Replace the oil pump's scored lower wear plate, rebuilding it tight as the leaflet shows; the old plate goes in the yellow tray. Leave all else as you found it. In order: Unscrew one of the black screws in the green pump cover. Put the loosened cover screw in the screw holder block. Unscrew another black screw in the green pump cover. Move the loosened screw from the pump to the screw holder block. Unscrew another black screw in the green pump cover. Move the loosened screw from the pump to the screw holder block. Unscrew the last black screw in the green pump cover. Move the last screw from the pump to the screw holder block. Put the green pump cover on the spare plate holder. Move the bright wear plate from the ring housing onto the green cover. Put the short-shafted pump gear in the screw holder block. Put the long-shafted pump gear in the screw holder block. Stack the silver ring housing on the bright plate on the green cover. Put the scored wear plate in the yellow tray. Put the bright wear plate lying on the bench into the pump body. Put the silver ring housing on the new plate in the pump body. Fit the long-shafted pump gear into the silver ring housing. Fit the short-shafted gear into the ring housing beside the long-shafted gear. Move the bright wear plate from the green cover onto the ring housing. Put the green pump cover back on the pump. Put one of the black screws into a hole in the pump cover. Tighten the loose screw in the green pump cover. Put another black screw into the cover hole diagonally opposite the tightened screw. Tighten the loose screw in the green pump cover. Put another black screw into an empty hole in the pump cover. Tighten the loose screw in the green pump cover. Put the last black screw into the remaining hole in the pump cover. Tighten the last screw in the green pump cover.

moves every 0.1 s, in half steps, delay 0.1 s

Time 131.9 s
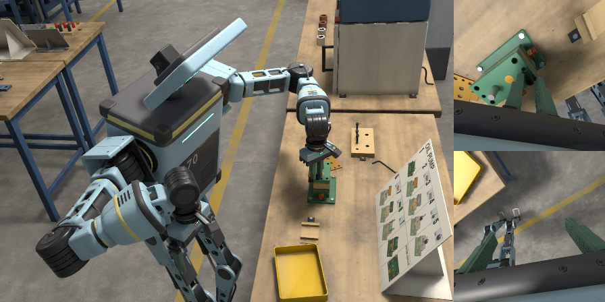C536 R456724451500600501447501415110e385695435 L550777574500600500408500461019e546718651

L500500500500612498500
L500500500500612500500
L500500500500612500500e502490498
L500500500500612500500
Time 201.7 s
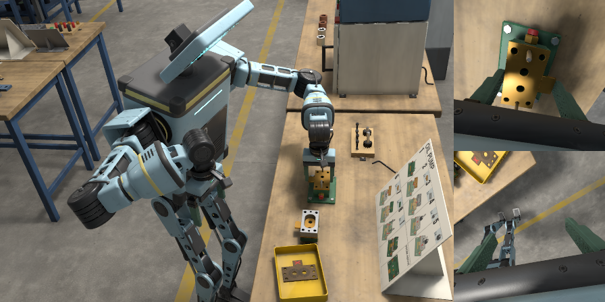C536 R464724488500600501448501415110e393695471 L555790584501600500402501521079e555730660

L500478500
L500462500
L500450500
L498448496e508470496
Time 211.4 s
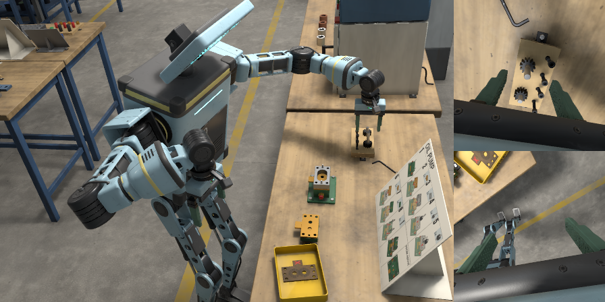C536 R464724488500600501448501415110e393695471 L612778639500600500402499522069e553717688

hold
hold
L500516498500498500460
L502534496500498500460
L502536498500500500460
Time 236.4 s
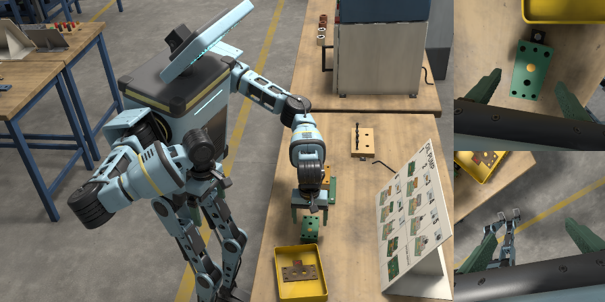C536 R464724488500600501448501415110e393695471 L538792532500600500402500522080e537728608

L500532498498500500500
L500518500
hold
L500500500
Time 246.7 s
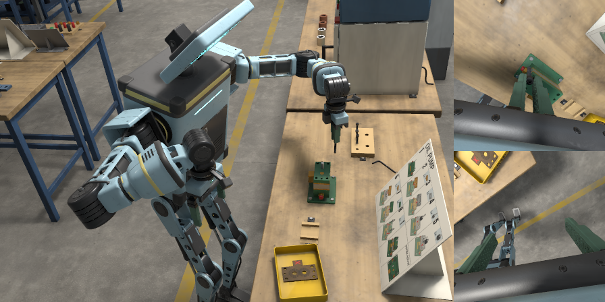C536 R464724488500600501448501415110e393695471 L570757598501600499527499404012e557716675

L435478426500422502500e507488425
L437490424502426502500e503478426
L442504429500440502500e500488432
L450518441500456500500
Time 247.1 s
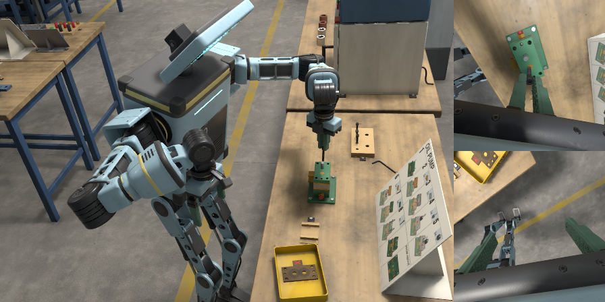C536 R464724488500600501448501415110e393695471 L555753580500600500577500436012e559712655

L468530464500476500500
L485528483498490500500
L496520494
hold
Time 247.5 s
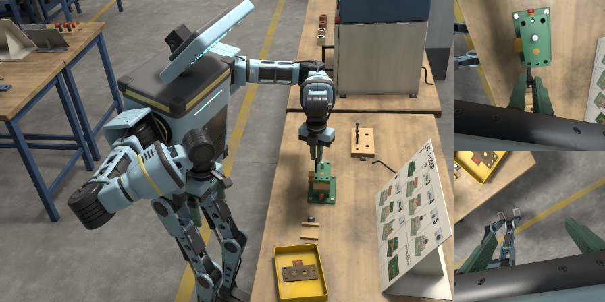C536 R464724488500600501448501415110e393695471 L551759574500600500584500446012e558715650

hold
hold
L500506500502500498500
L500514500504500498500
L500520500
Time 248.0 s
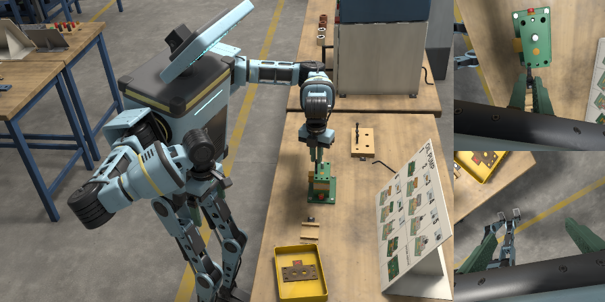C536 R464724488500600501448501415110e393695471 L551760574501600501584500446012e558716649

L500524500
L500522500
L500518500
L500510500
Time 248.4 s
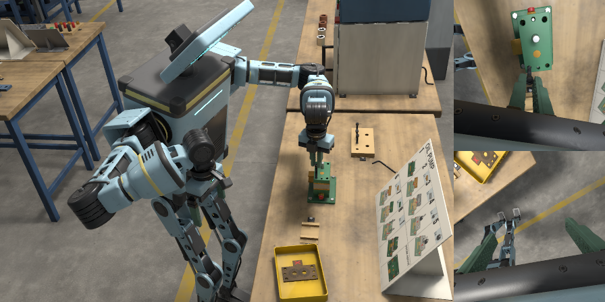C536 R464724488500600501448501415110e393695471 L551765574501600501584500446012e558718649

hold
hold
L500516500
L500532500
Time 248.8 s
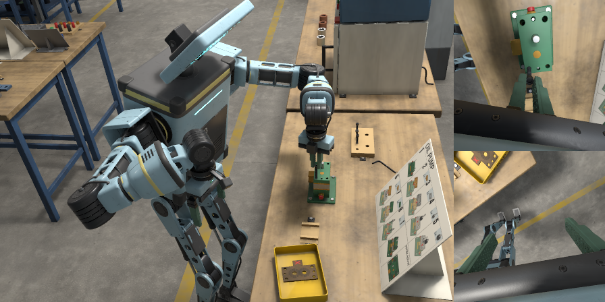C536 R464724488500600501448501415110e393695471 L551767574501600501584500446012e557719649

L500540500
L500538500
L500534500
L500524500
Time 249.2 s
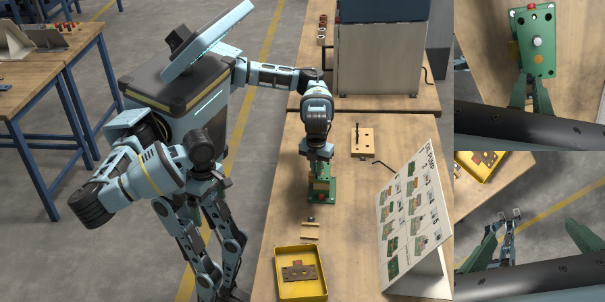C536 R464724488500600501448501415110e393695471 L551775574501600501584500446012e557723650

L500514500
L502506502500500496500
hold
hold
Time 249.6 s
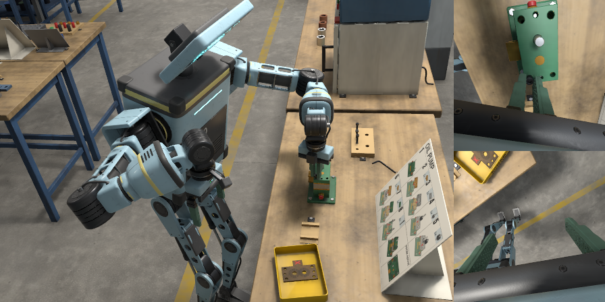C536 R464724488500600501448501415110e393695471 L550776574501600501584500446012e556724650

L502506502500546500500e502488500
L502506502502594500500
L504506502502610500500
L504506502502612502500
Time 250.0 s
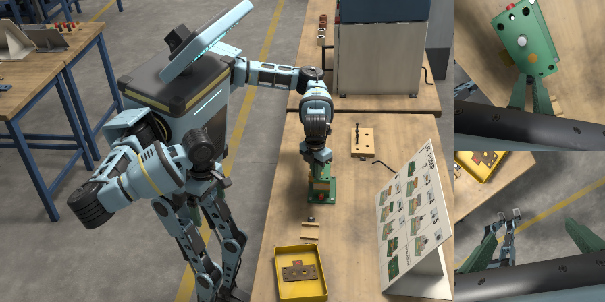C536 R464724488500600501448501415110e393695471 L550776574501600501552500415012e557722650

L504506500502612502500e504488500
L504506500502612502500
L504506500502612500500
L504506500500612500500e502488500
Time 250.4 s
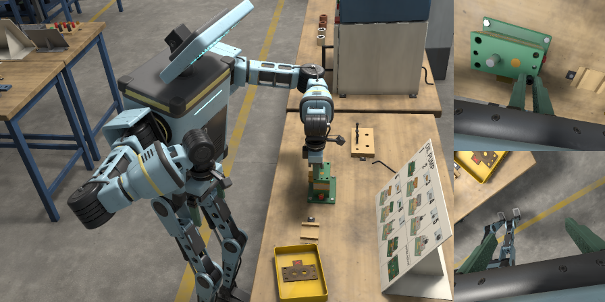C536 R464724488500600501448501415110e393696471 L550776574501600501471502404012e557720650

L504504500500612502500
L504504500502612502500
L504504500502612500500
L504504500500612500500e500488500
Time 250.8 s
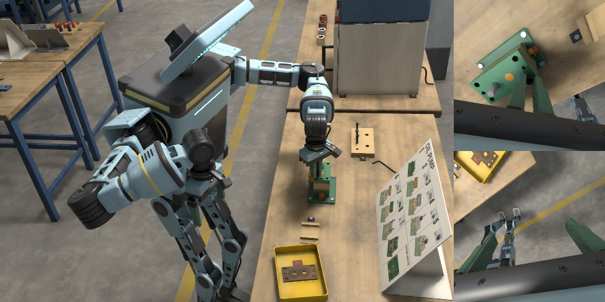C536 R464724488500600501448501415110e393696471 L550776574501600502405501468012e558717650

L502504498500612500500
L502504498500612500500
L502504498502612502500
L502504500502612502500e502490498
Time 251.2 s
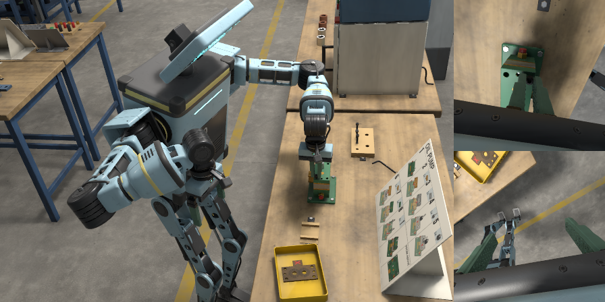C536 R464724488500600501448501415110e393695471 L550776574501600501413500549012e558716649

L502504500500612502500
L502504500500612502500
L502504500502612502500e500492498
L502504500502612502500
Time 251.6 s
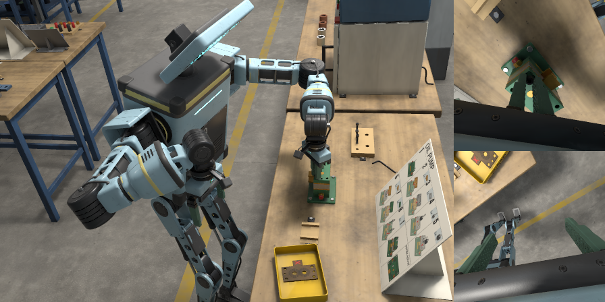C536 R464724488500600501448501415110e393695471 L550776574501600501469499595012e558714650

L502504500502614500500
L502504500502612500500e502492498
L502504500502612502500
L502504502502612502500
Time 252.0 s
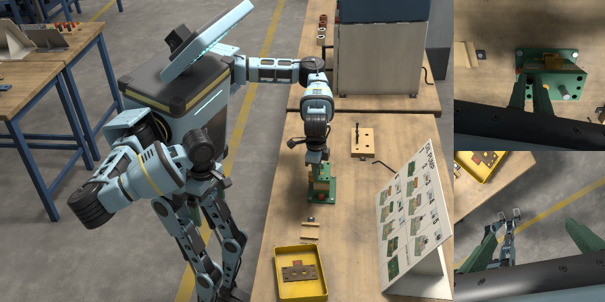C536 R464724488500600501448501415110e393696471 L550776574501600501559498581012e558712649

L502504502500612502500e500494500
L502504502500606502500
L502504502502566500500
hold
